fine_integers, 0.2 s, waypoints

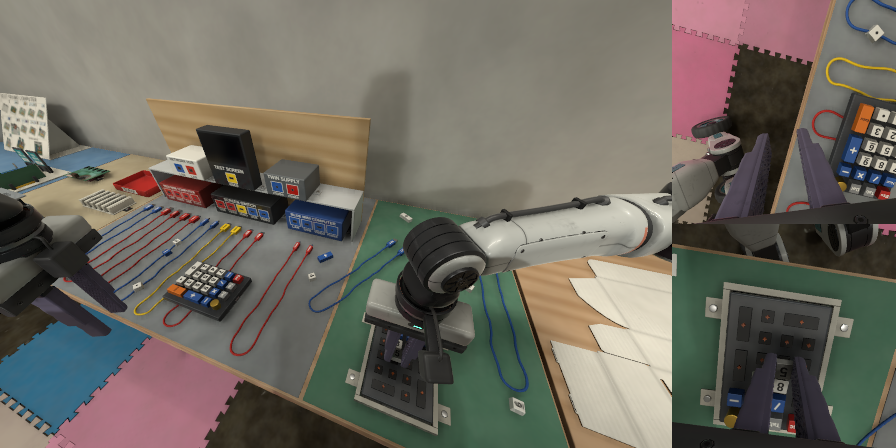R 299 -143 52, 1 0 -100, 46 89 0, 17. L 398 336 126, 0 0 -100, 100 -9 0, 29. Base. Head -8 39. Camera 155 -12 480, 77 -11 -63, -14 -99 0
29866,-14258,5168,7499,30436,24,1745,39771,33597,12599,23141,21230,-25,2905,0,0,0,-1447,6827

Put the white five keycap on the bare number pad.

29916,-14279,3968,7574,30404,21,50,39788,33593,12606,23115,21209,18,2905,-5,-2,3,-1447,6828
